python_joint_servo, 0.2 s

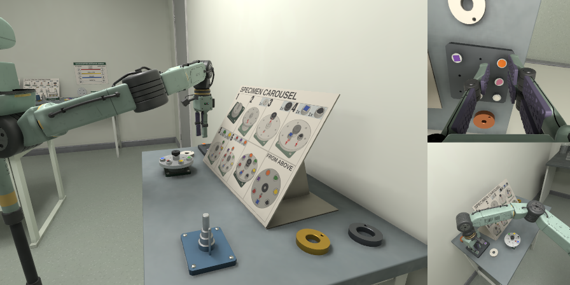R joints 19 106 -86 75 105 -98 51, 782 201 75, -1 0 -100, -12 99 0, 26. Torso joints 569. Base. Camera 548 -728 308, 28 92 -28, 96 -29 -1
arm.servo_j([0.338, 1.842, -1.506, 1.317, 1.828, -1.706, 0.887])
arm.gripper.move(0.026)
torso.move(0.569)
base.move(0.000, 0.000, 0.000)

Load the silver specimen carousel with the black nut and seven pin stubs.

arm.servo_j([0.334, 1.810, -1.519, 1.332, 1.797, -1.672, 0.896])
